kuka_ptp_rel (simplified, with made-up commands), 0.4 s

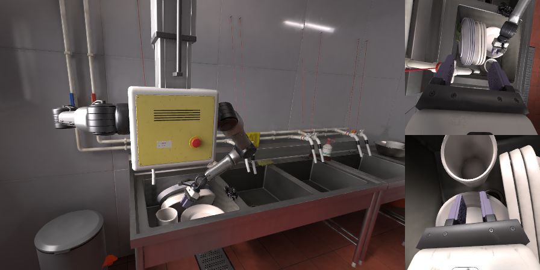R joints 41 45 -106 102 -124 23 -29, 279 -134 200, -3 57 -82, 100 5 0, 30. L joints 81 37 -87 108 -80 50 -25, 491 17 588, 0 -68 -73, -100 0 0, 68. Torso joints 461. Base. Camera -720 147 900, 91 -34 -25, -34 -94 4

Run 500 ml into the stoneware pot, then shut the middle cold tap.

R: PTP_REL {A1 -11.11, A2 -6.68, A3 9.55, A4 3.41, A5 -17.79, A6 10.59, A7 14.15}
R: GRIP(40.0)
L: PTP_REL {A1 0.01, A2 -0.05, A3 0.02, A4 -0.07, A5 0.02, A6 0.00, A7 -0.02}
